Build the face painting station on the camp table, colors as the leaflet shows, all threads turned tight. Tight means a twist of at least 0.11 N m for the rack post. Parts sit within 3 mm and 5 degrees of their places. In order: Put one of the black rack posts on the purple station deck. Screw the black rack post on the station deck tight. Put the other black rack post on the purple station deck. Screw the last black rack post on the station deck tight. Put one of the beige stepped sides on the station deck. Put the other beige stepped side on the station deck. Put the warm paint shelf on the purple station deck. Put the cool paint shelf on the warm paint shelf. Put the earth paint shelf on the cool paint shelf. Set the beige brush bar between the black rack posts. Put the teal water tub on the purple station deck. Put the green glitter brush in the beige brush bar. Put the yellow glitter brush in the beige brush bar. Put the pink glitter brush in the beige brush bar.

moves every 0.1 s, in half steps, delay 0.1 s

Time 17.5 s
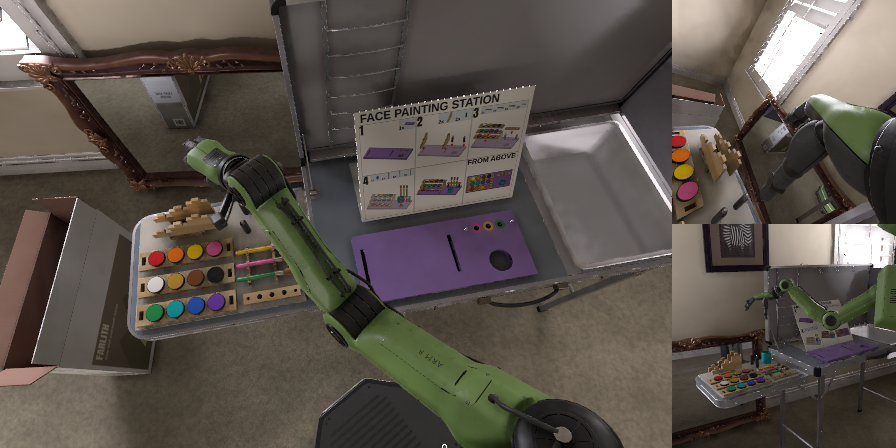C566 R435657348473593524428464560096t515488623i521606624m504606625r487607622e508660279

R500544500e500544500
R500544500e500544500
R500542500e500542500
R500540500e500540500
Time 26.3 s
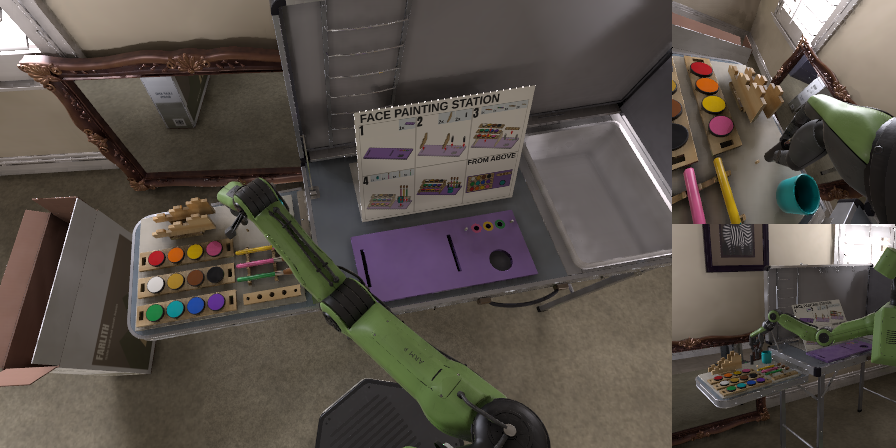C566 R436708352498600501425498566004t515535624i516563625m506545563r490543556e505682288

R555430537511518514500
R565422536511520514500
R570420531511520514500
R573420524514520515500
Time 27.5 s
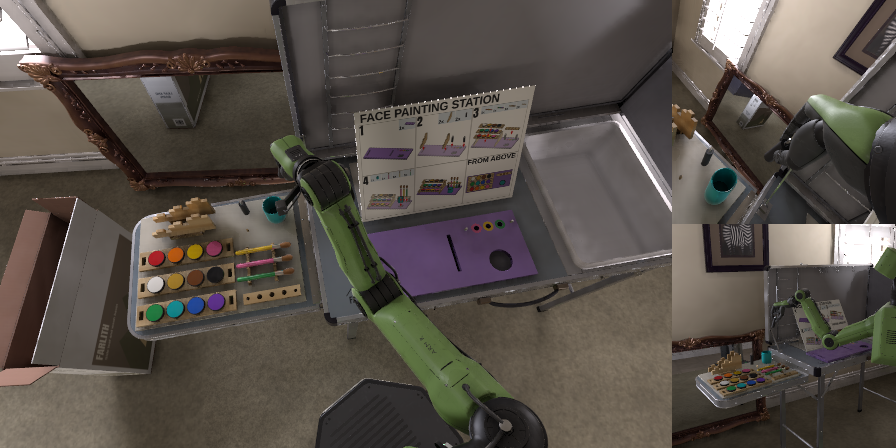C566 R469671362477594526454466582004t515535624i516563625m506545563r490543556e521691296

hold
B499500498
B497500491
R500500500 B493500479
B488500465
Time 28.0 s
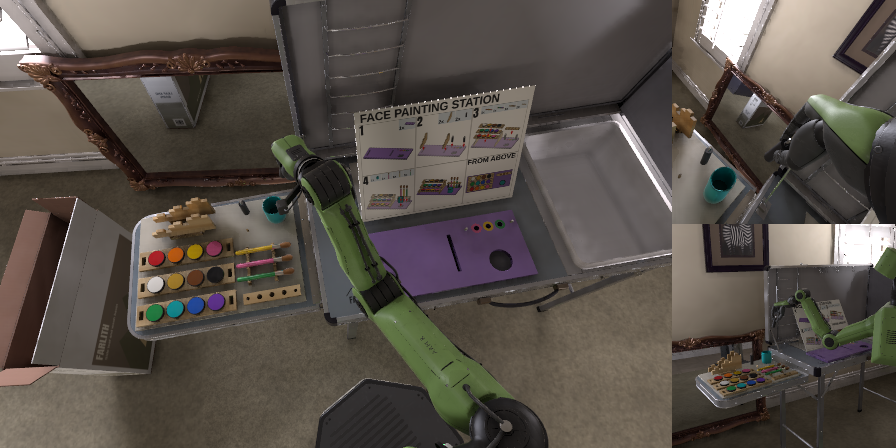C566 R470671363478594526455466583004t515535624i516563625m506545563r490543556e522691296

R504498500 B484501452
B481501441
B478501433
R502500499 B475502427
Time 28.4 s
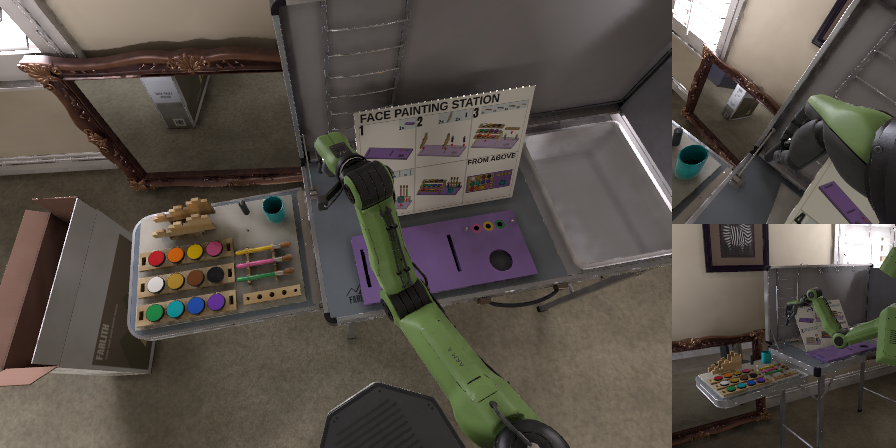C566 R496671365481594529466466588004t515535624i516563625m506545563r490543556e539691292

B473502421
R503498498 B473502419
B473502420
R498500501500500500500 B474502422
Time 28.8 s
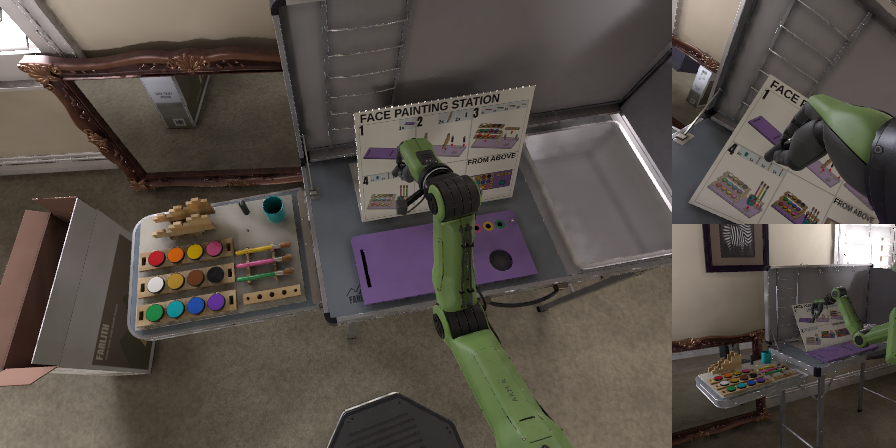C566 R541671361488594532486466593004t515535624i516563625m506545563r490543556e566691281

B475502427
B477502433
Rt501512496i502486495 B480501442
B483501452
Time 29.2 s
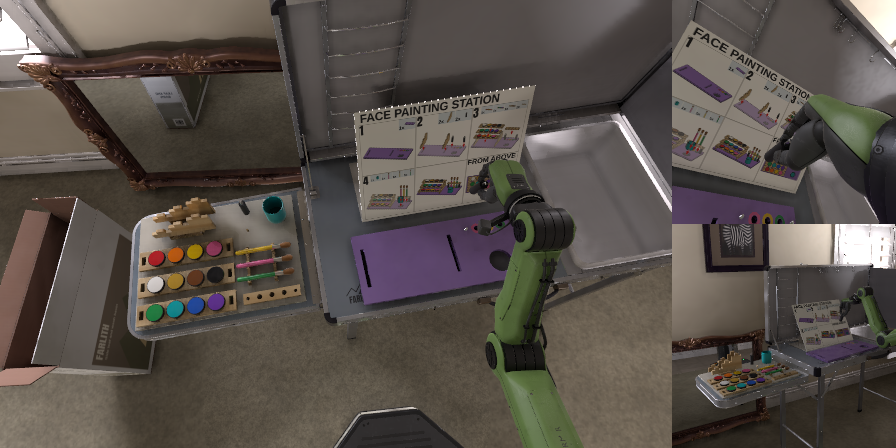C566 R582671349495594534506466594004t515535624i516563625m506545563r490543556e590691264

R498500501 B488501464
R498500501 B492501475
R497500502
R495502503
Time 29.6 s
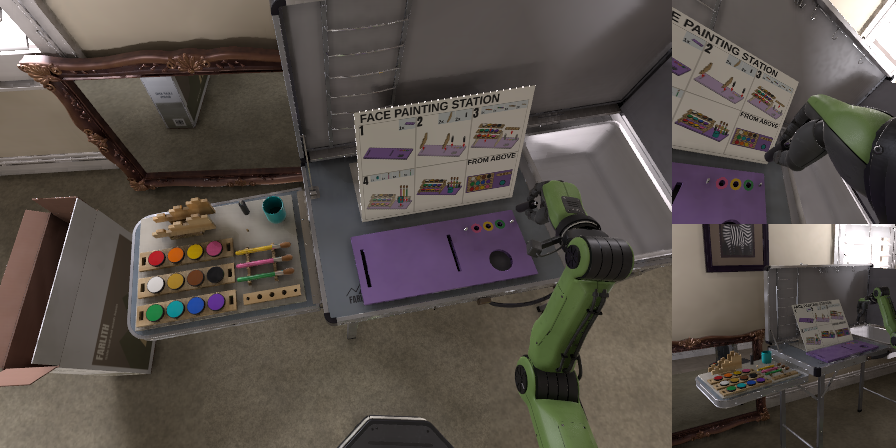C566 R602671338499594535516466593005t515534624i516562625m506545563r490543556e600691254

hold
hold
hold
R503510510496500500500 B500500500
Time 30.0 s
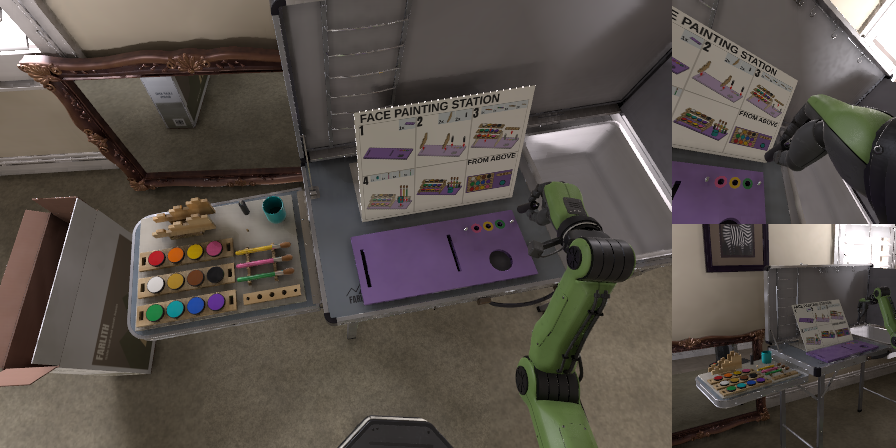C566 R602671338499594534516466593005t515534624i516562625m506545563r490543556e600691254

R509524523490500499500
R517542536483502499500
R525556546478502499500
R529568545477504500500
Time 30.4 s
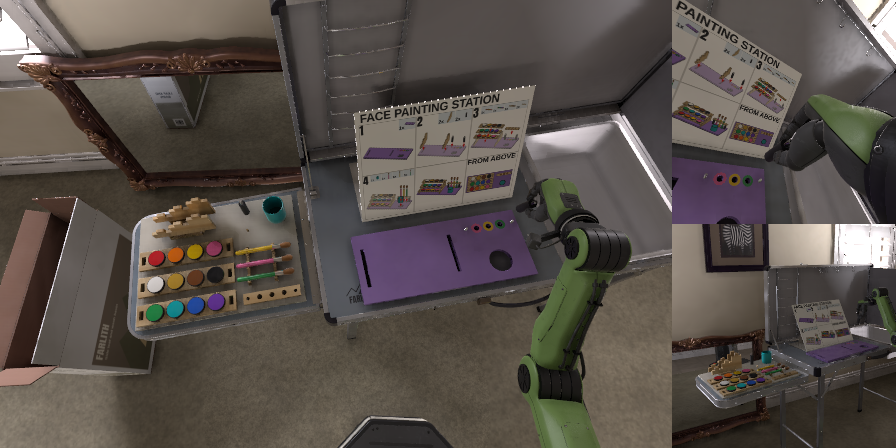C566 R604676342499596528517473595005t515534624i516562625m506545563r490543556e601689255

R531574540474504499500
R532578530474502499500
R528574520477502500500
R521564511484502500500
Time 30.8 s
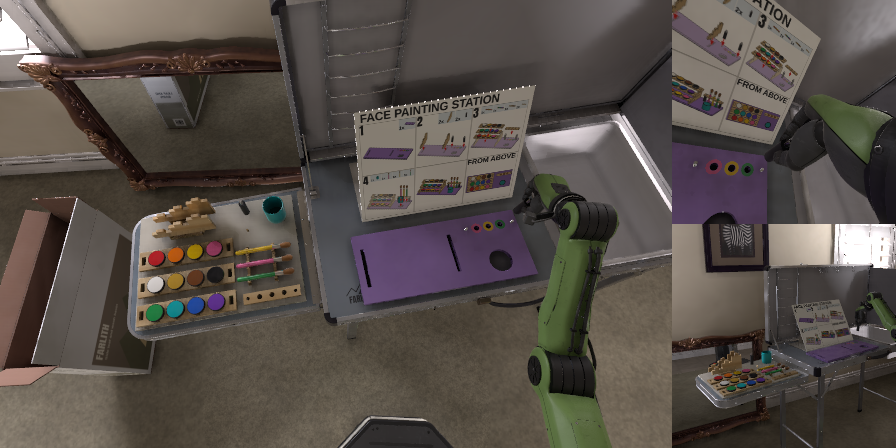C566 R610691350500600509518491598005t515534624i516562625m506545563r490543556e603681258

R513548506491502501500
R505530501
R503518501
hold
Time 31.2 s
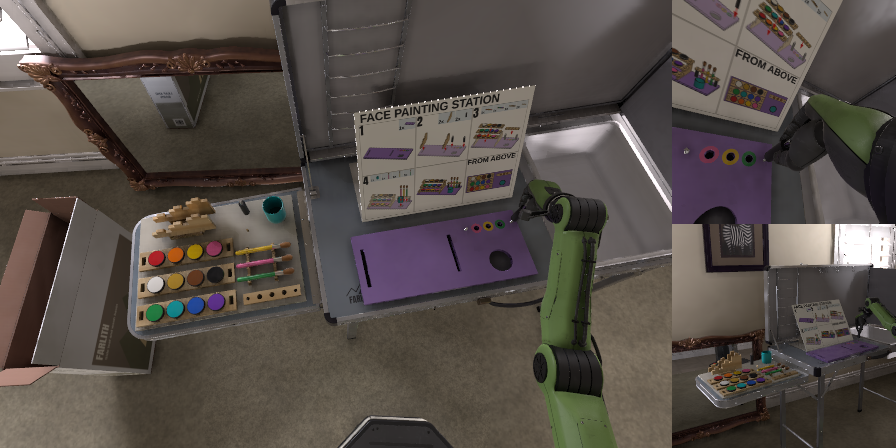C566 R613702351499600501520499598005t515534624i516562625m506545563r490543556e604679258

hold
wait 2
R500500500
R500502500
R500504500
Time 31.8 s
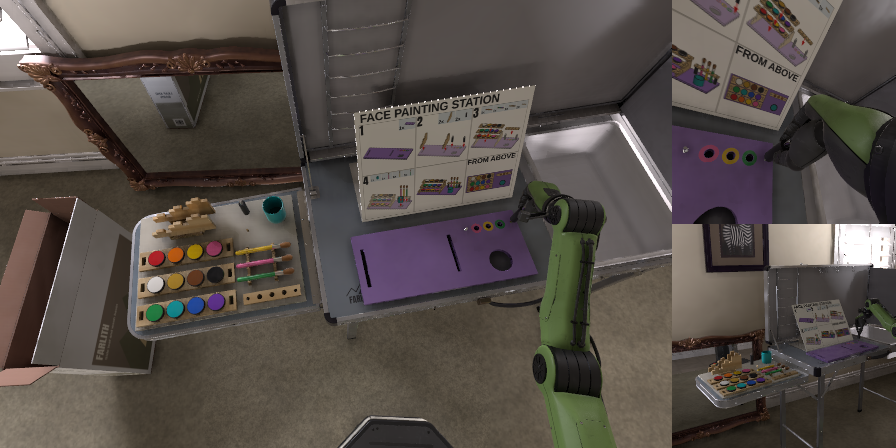C566 R613703351499600501520499598005t515534624i516562625m506545563r490543556e604680258

R500506500
R500508500
R499508498
R499508498
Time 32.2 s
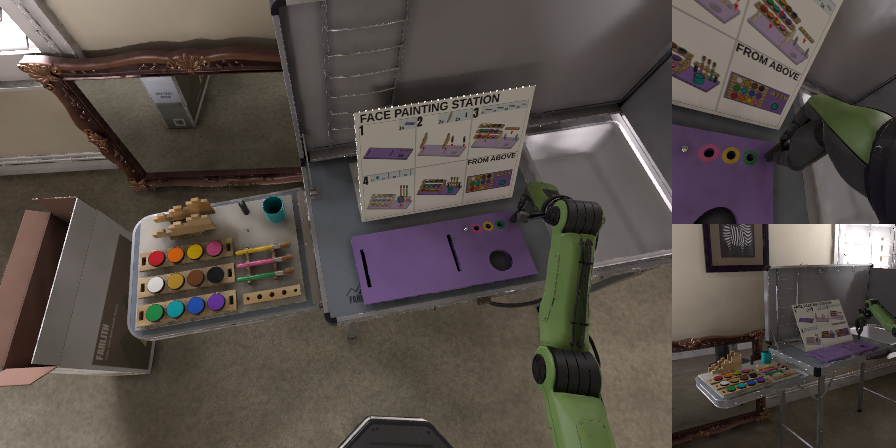C566 R613704351499600501520499598005t515534624i516562625m506545563r490543556e604681258

R500508500
R500510500
R500510500
R500508500
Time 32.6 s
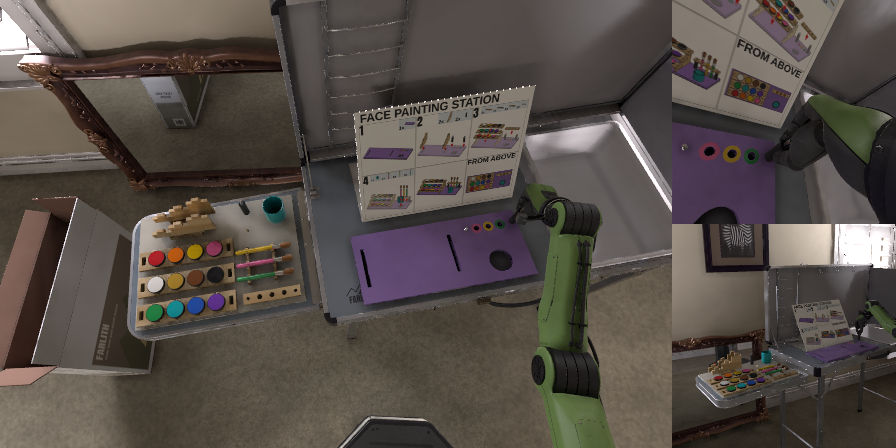C566 R613706351499600501520499598005t515534624i516562625m506545563r490543556e604681257

R498508501
R498508501
R500508500
hold
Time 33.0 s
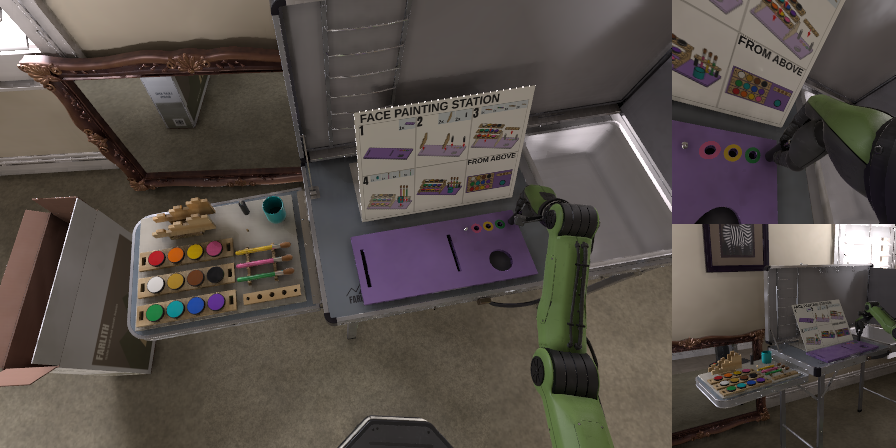C566 R613707351500600502520498598005t515533624i516562624m506545563r490543556e604682257

R500508500497500499500
hold
hold
Rm500500501
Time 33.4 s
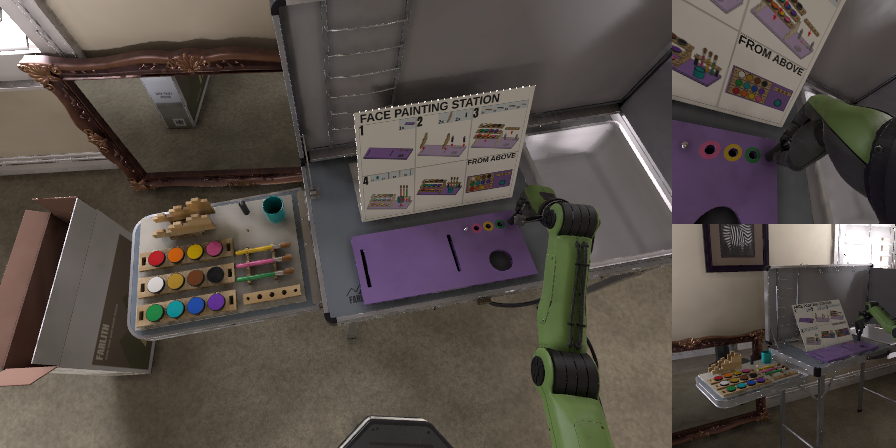C566 R613707351500600501520499598005t515533624i516562624m506545563r490543556e604682257

Rt500501499i500500499m500500502r500500502
Rt499495500i500505500m500500503r500499502
Rt496496500i503504500r500499503
Rt491499500i508501500m500500502
Rt488504500i511496500m500500502r500500502
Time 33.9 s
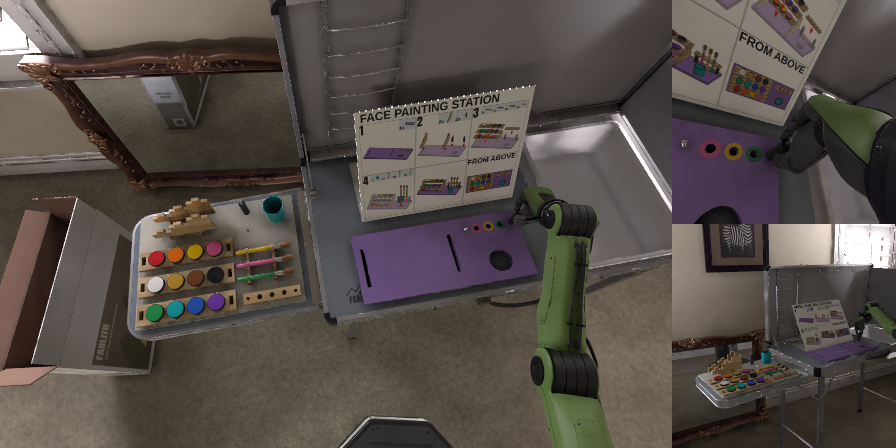C566 R613708351500600501520499598011t513530624i517566624m506545566r490542558e604682257

Rt489506500i510494500
Rt496508500i505493500m500500502r500500501
R500500500500500500500t505511499i498490498
Rt511514498i494486496r500500501
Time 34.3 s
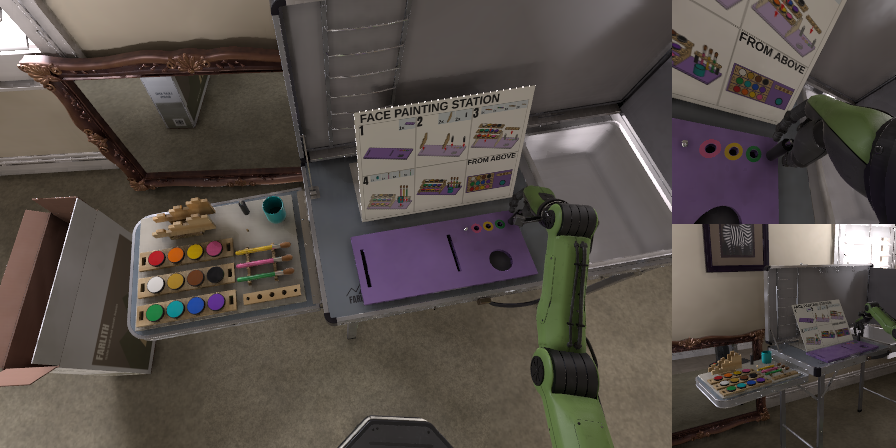C566 R613708351500600501520499598000t502537624i529559624m506544568r490543560e604682257

Rt514509499i494490497
Rt513508499m500500501
Rt513509498
Ri496490495
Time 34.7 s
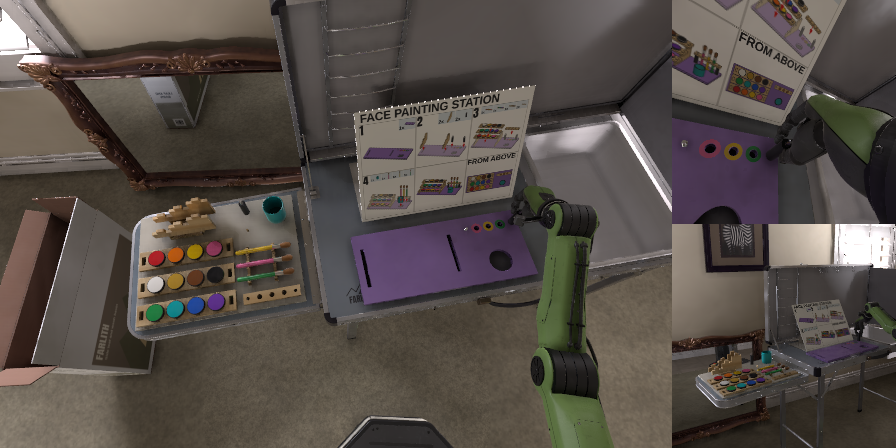C566 R613708351500600501520499598000t506537625i525558625m506544569r490543561e604682257

Rt512512496i496489495r500499501
Rt512513495i495488494
Rt512514494
Rt511515494i496486494
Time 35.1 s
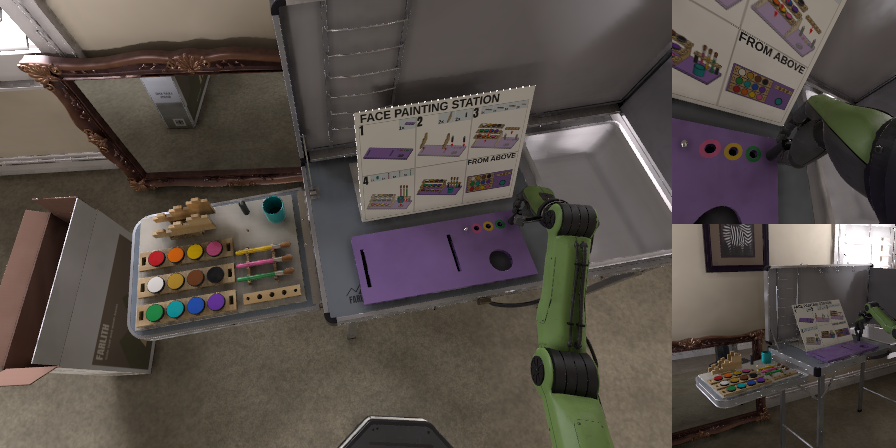C566 R613708351500600501520499598003t510534625i520560625m506545570r490542562e604682257

Ri499486495
Rt504500500i498501500
R499498498t502498500i499503500
Rt502496500i499505500
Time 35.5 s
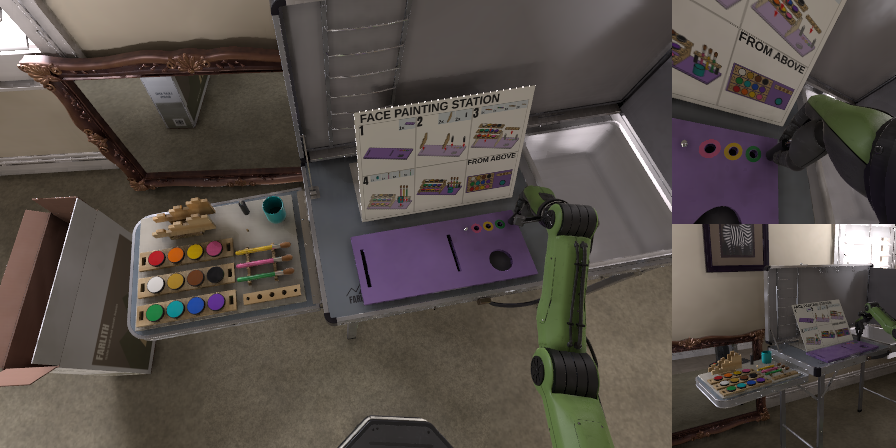C566 R613708351500600501520499598007t515532625i516563625m506545570r490542562e604682257

Rt500497500i501503500
Rt494499500i506501500
Rt488503500i511497500
Rt486506500i512494500
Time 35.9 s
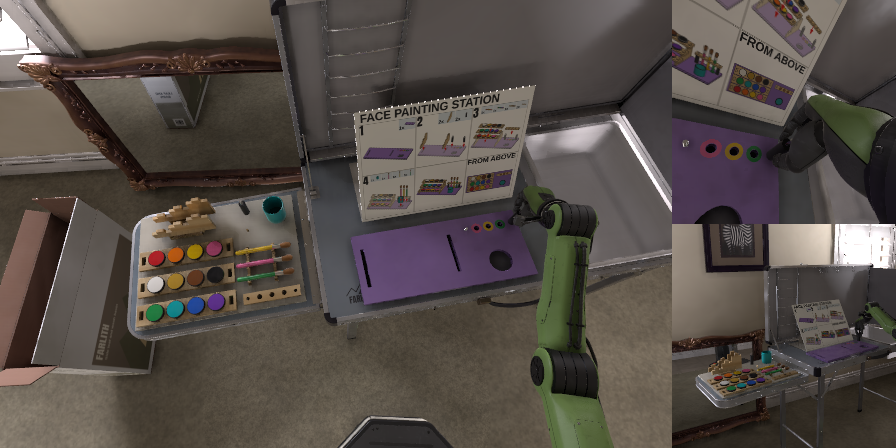C566 R613708351500600501519499598011t512530625i519566625m506545570r490542562e604682257

Rt491507499i507493499
Rt500510499i500491498
Rt509513498i495488496
Rt512514498i493486496
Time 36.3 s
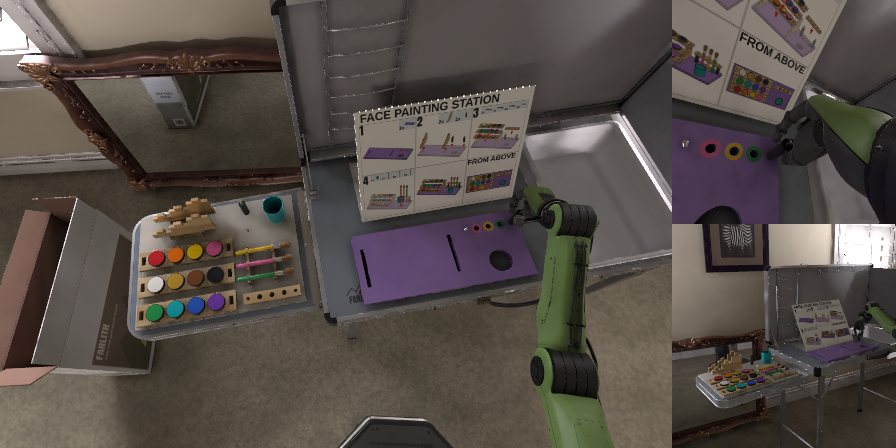C566 R613708351500600501520499598000t503538624i527557624m506545570r490542562e604682257

Rt513509498i495491497
Rt513509498
Rt513510497i496491496
Rt513512496i496490495
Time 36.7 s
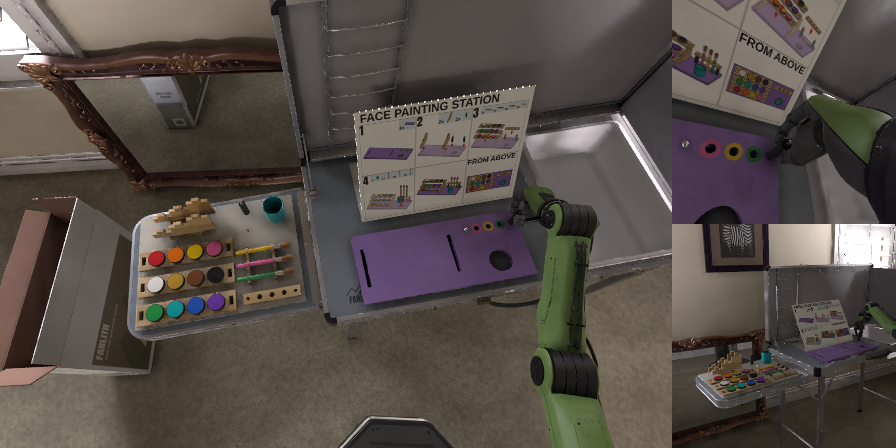C566 R613708351500600501520499598000t506536625i525558625m506545570r490542562e604682257

Ri495489495
Rt512514495
Ri496487495
Rt510516494
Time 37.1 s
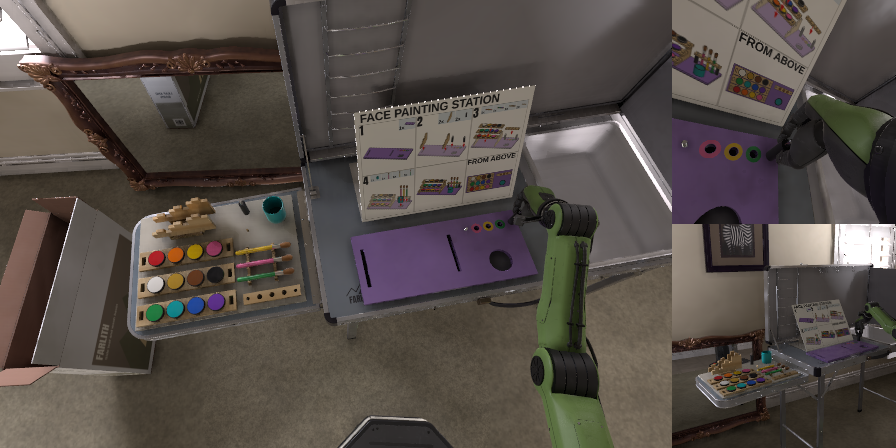C566 R613708351500600501520499598004t511534625i519561625m506545570r490542562e604682257

hold
Rt502499499i499502500
Rt501496499i499505500
hold
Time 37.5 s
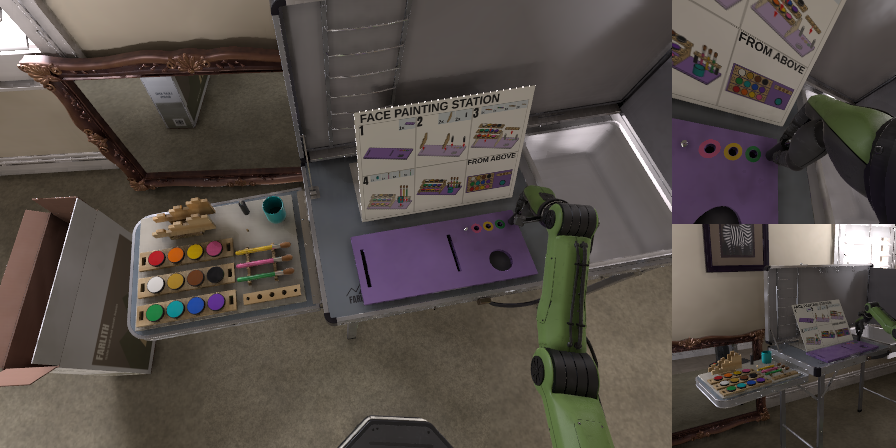C566 R613708351500600501520499598007t516532624i515563625m507545570r490542562e604682257

Rt496497500i504502500
Rt490501500i509499500
Rt486505500i512495500
Rt488507500i510494500
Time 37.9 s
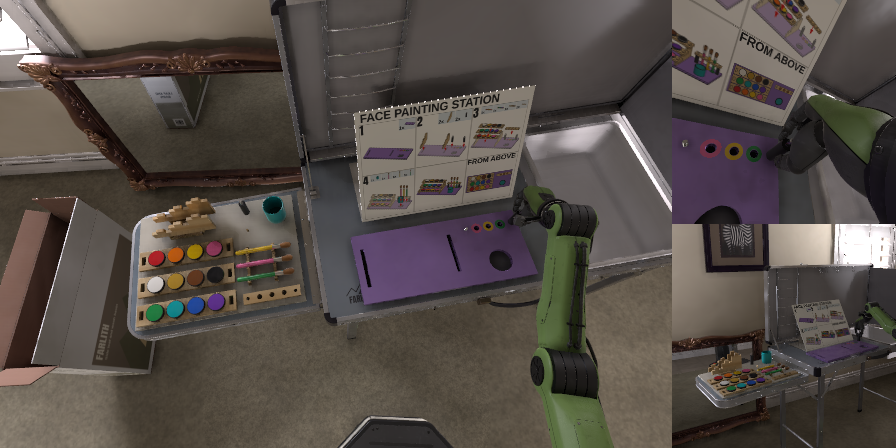C566 R613708351500600501519499598010t509530624i522565625m506545570r490542562e604682257

Rt497508500i504492499
Rt506512499i497489497
Rt512514498i493486496
Rt513509499i494490497
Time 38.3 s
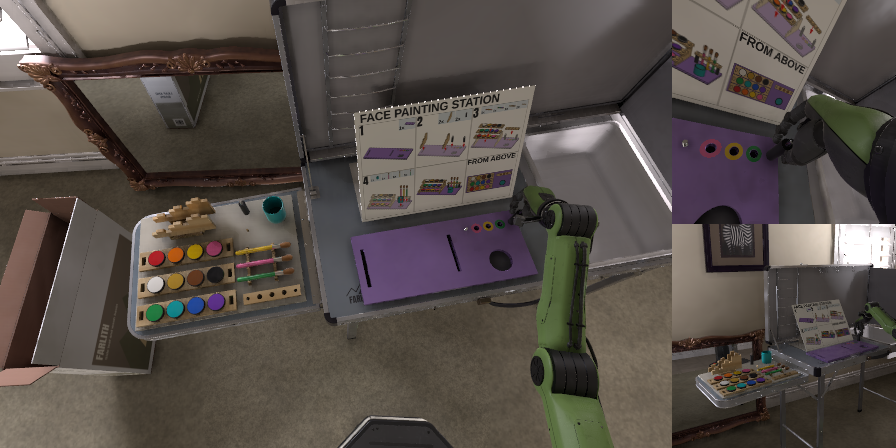C566 R613708351500600501520500598000t503538624i527556624m506545570r490542562e604682257

hold
Rt513510498i496491496
Rt512511496i496490495
Rt512513495
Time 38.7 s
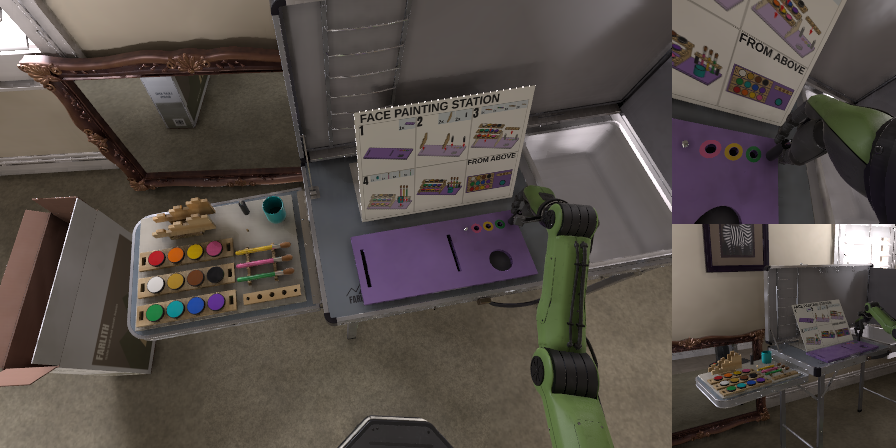C566 R613708351500600501519499598001t507536625i524558625m506545570r490542562e604682257

Ri496488494
Rt511515494
Ri497486494
Ri499486495
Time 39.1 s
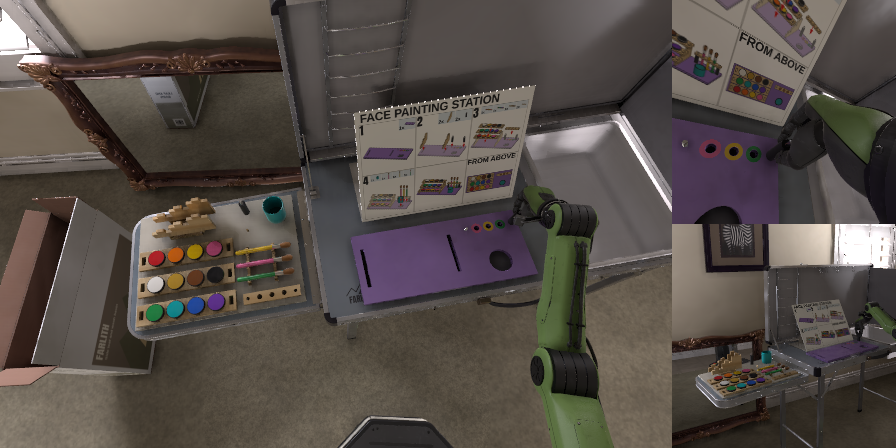C566 R613708351500600501519499598004t512534625i519561624m506545570r490542562e604682257

Rt503500500i497501500
Rt502497500i499503500
Rt502496500i499505500
Rt499497500i502503500
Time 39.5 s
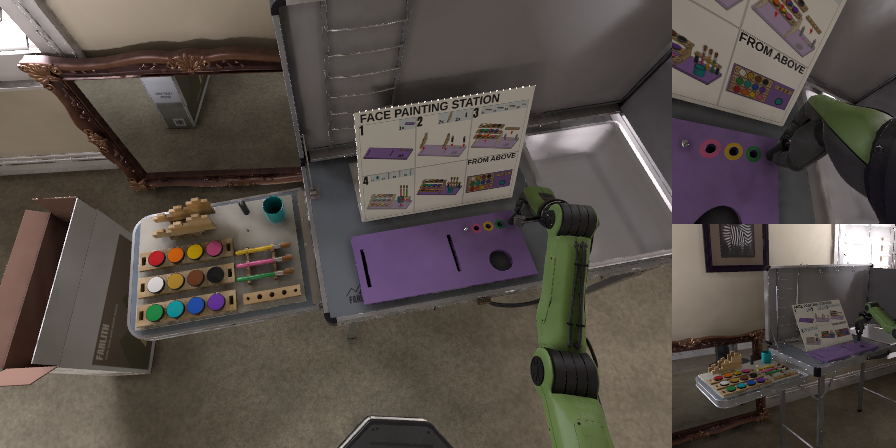C566 R613708351500600501519499598008t516531625i515564625m507545570r490542562e604682257

Rt492499500i507501500
Rt487503500i511496500
Rt487506500i512494500
Rt493508499i506493499
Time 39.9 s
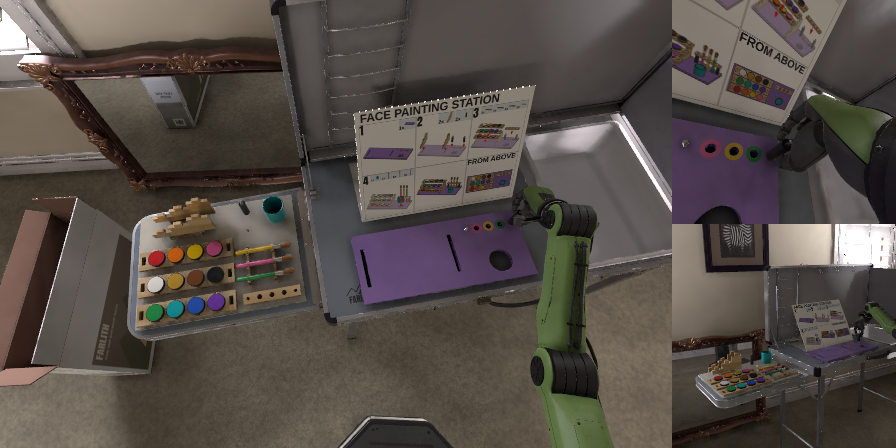C566 R613708351500600501520499598009t506531625i525564625m506545570r490542562e604682257

Rt502511499i499490498
Rt510514498i494487496
Rt512514498i494486496
Rt513508499i495491497
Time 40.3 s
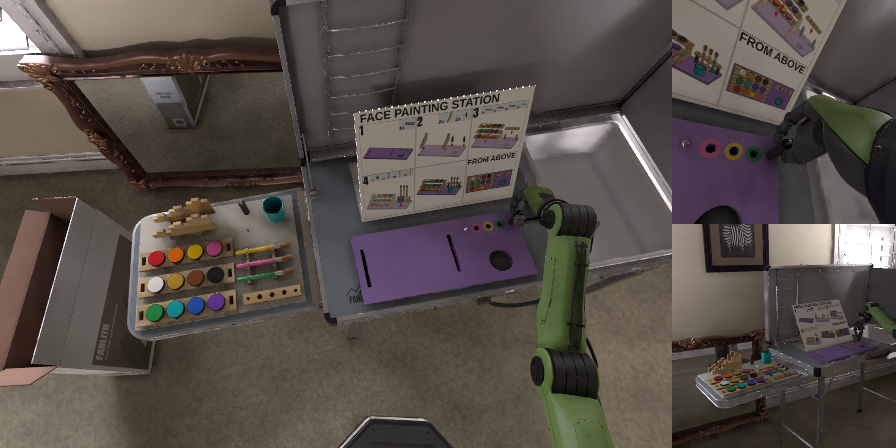C566 R613708351500600501520499598000t504539624i526556624m506545570r490542562e604682257

Rt513508498
Rt513509497i495491495
Rt512511496i495490495
Rt512513495i495489495
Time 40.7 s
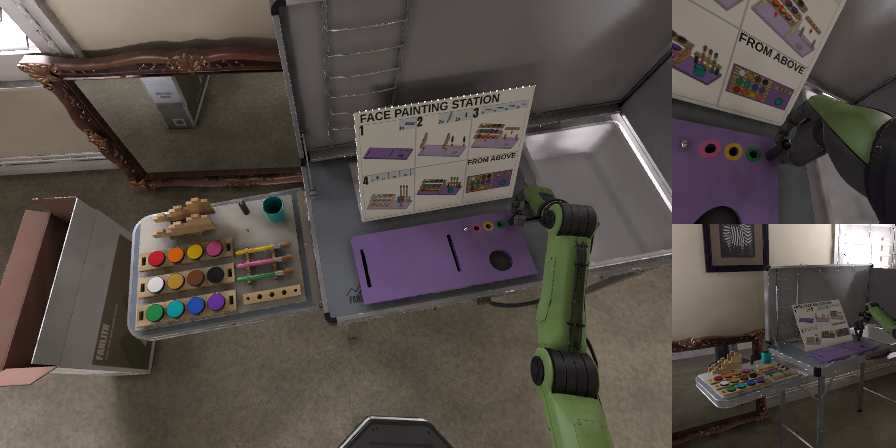C566 R613708351500600501520499598001t507536625i524558624m506545570r490542562e604682257

Rt512514495i496488495
Rt511515494i497487495
hold
Rt508517494
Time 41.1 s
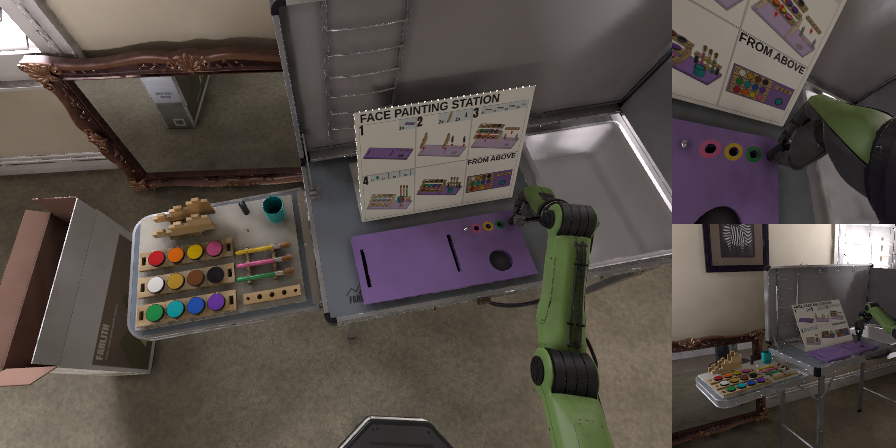C566 R613708351500600501519499598005t513533625i517561625m506545570r490542562e604682257

Rt502499500i498502500
Rt501496500i498505500
Rt500496500i500505500
Rt495498500i505502500
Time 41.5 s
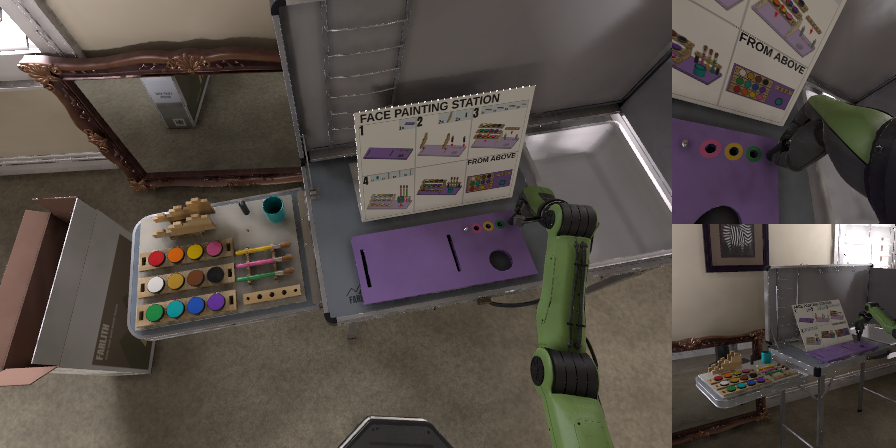C566 R613708351500600501519499598009t516531625i515565625m507545570r490542562e604682257

Rt489501500i510498500
Rt486505500i512494500
Rt491507499i509493499
Rt499509499i502492499
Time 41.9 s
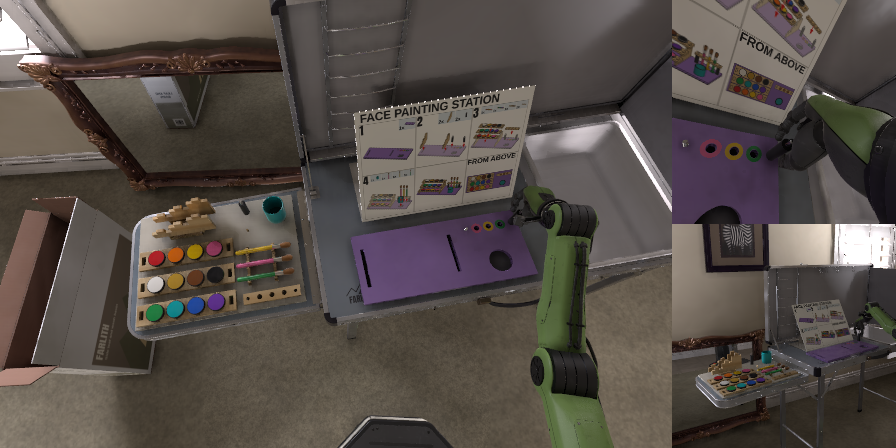C566 R613708351500600501519499598007t503532625i527562625m506545570r490542562e604682257

Rt508513498i496489497
Rt511514498i493486496
Rt513509499i495491497
hold
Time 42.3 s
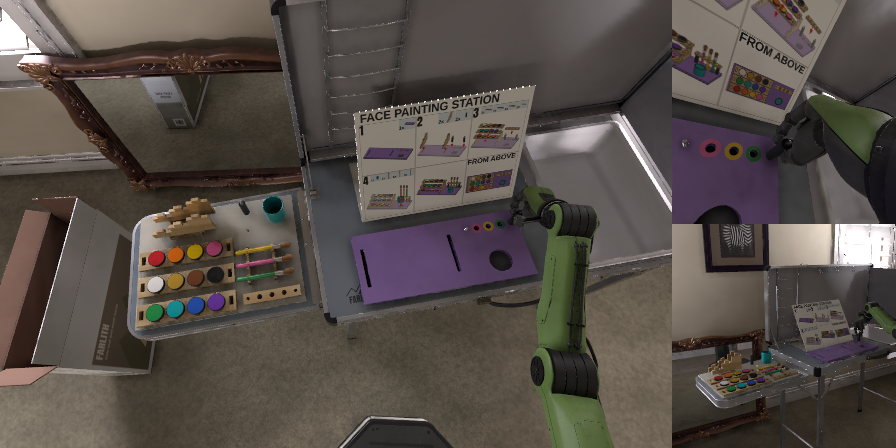C566 R613708351500600501520499598000t504538624i526556624m506545570r490542562e604682257

Rt512510498i495491496
Rt512511496i495490495
Rt512513495
Rt512514495i496488495
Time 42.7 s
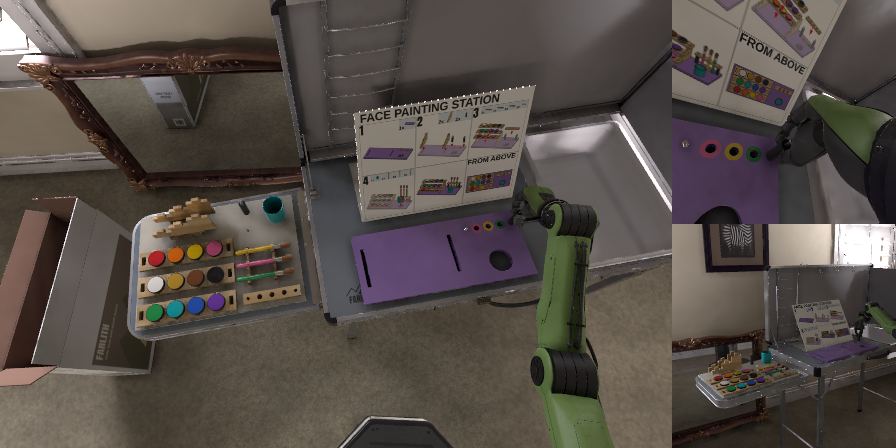C566 R613708351500600501519499598002t508535625i522559625m506545570r490542562e604682257

R500500500t511515495i496487495
Rt511516494
hold
Rt503500499i498501499
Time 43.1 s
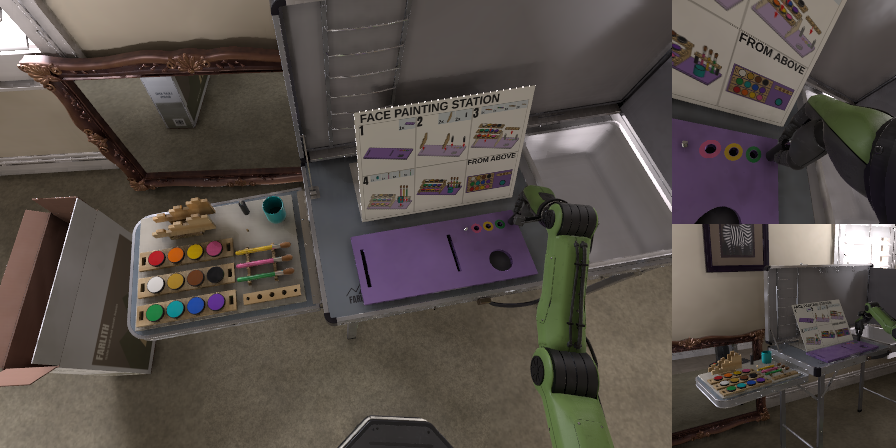C566 R613708351500600501519499598005t514533625i517561625m506545570r490542562e604682257

Rt502497500i499504500
Rt500496500i499505500
Rt497497500i503503500
Rt491500500i508500500
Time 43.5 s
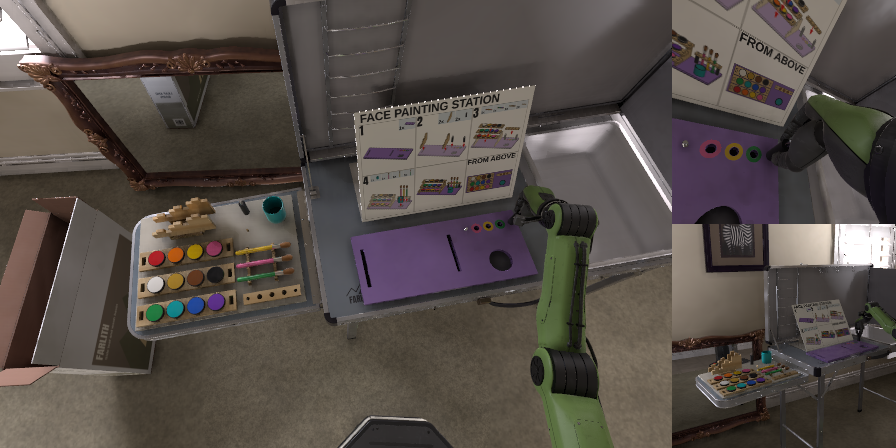C566 R613708351500600501519499598010t516530625i515566625m507545570r490542562e604682257

Rt487504500i512496500
Rt488507500i511494500
Rt495508499i505492499
Rt504511499i498489498
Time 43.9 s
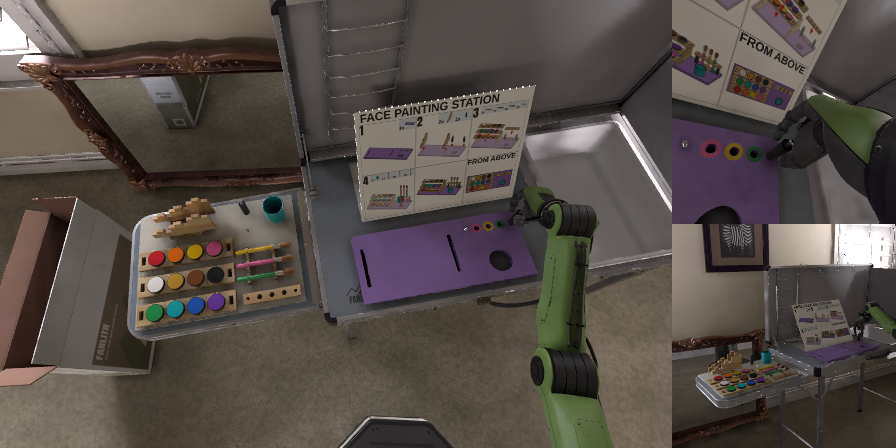C566 R613708351500600501519499598004t502534625i529562625m506545570r490542562e604682257

Rt510514498i493486496
Rt513510499
Rt513509498i495491496
Ri496491496
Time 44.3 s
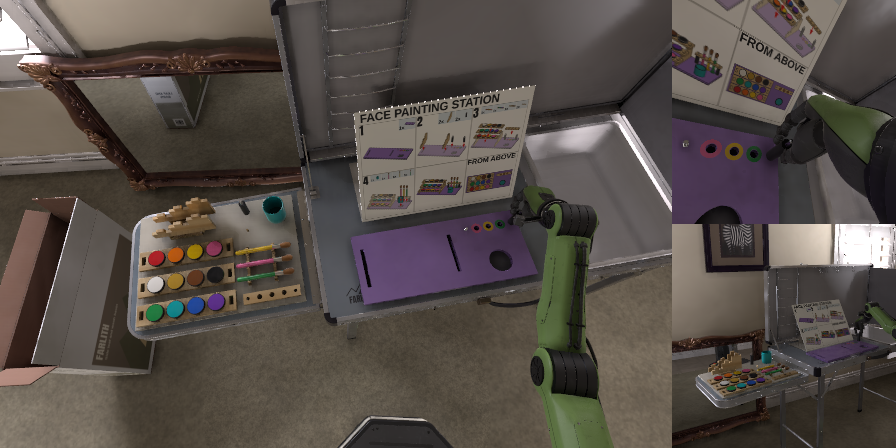C566 R613708351500600501519499598000t505537625i525556625m506545570r490542562e604682257

Rt513511496i496491495
Ri495490495
Rt512514495i495489495
hold
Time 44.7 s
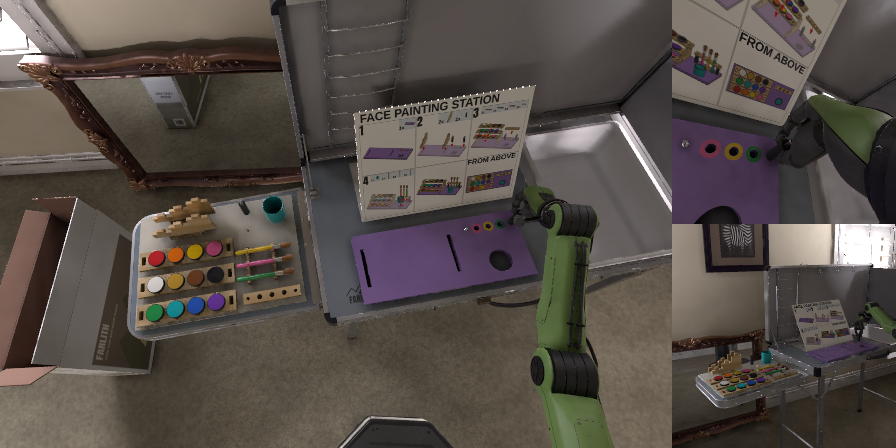C566 R613708351500600501519499598003t509534625i522560625m506545570r490542562e604682257

Rt510516494i498487495
Ri499486495
Rt504500499i497501500
Rt502498500i498503500
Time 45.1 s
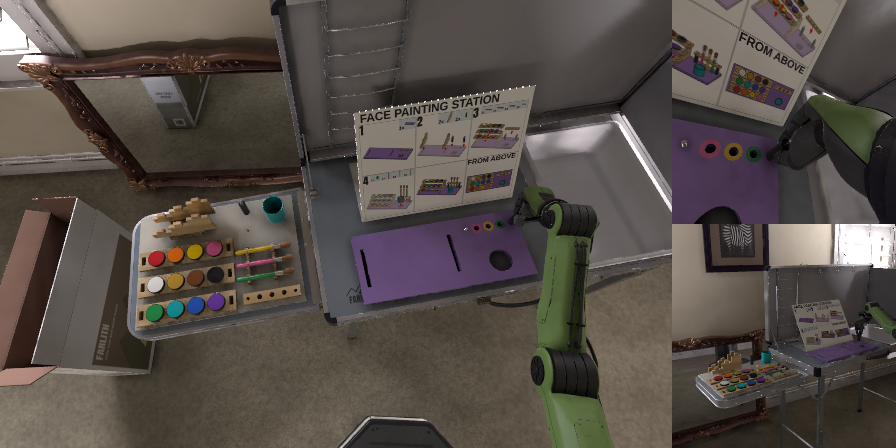C566 R613708351500600501519499598005t515533625i517561625m506545570r490542562e604682257

Rt502496500i499505500
Rt499497500i500503500
Rt494499500i506501500
Rt488503500i511497500
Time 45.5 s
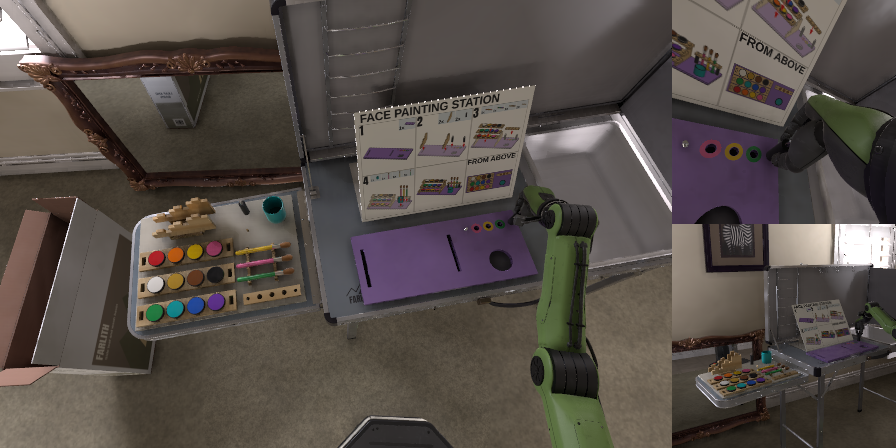C566 R613708351500600501519499598011t515529625i516566625m507545570r490542562e604682257

Rt486506500i512494500
Rt492507499i508493499
Rt501510499i501491498
Rt509513498i495488496
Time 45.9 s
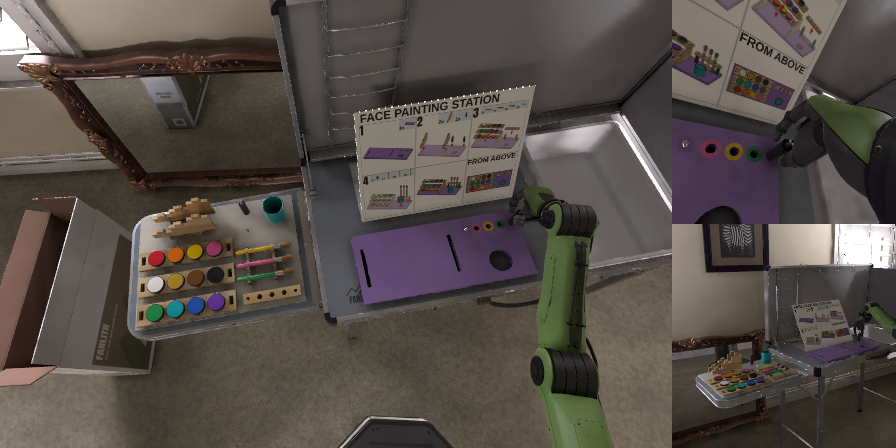C566 R613708351500600501519499598002t502535624i529559624m506545570r490542562e604682257

Rt512514497i493486495
Rt513509499i495491497
Rt512509498i495491497
Rt512509497i495491496
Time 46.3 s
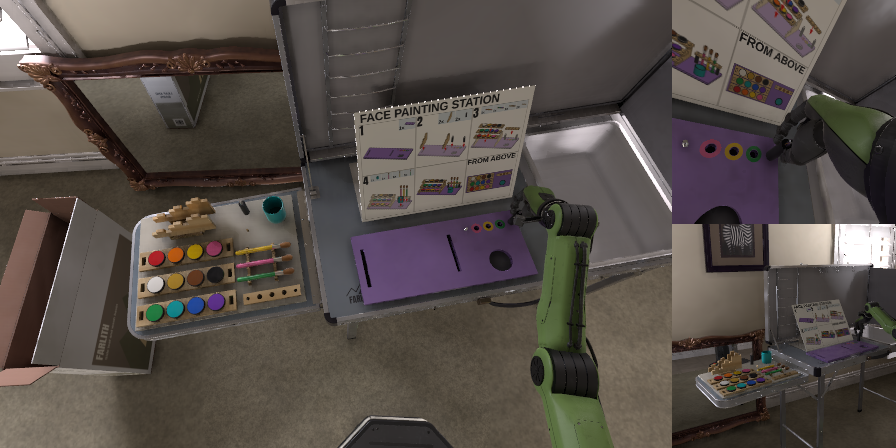C566 R613708351500600501519499598000t505538625i526556624m506545570r490542562e604682257

Rt512511496i495490495
Rt512513496i495489495
Rt512515495
Rt511516494i497487495
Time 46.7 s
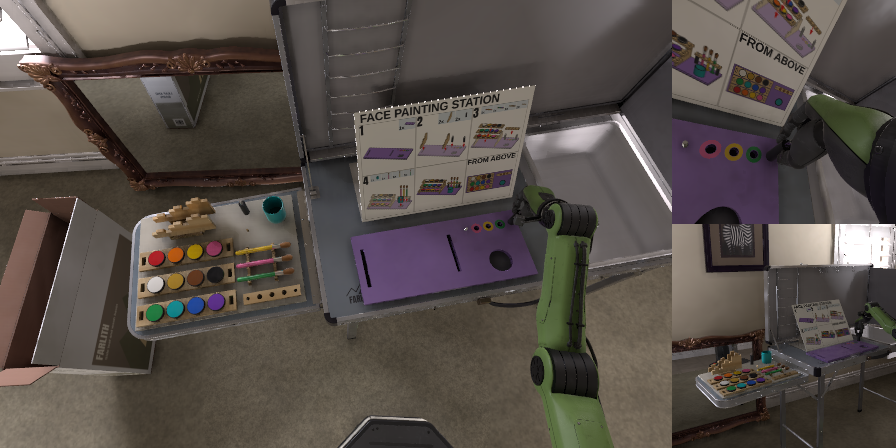C566 R613708351500600501519499598003t510534625i520560625m506545570r490542562e604682257

hold
hold
Rt502499499i498502500
Rt501496499i498505500
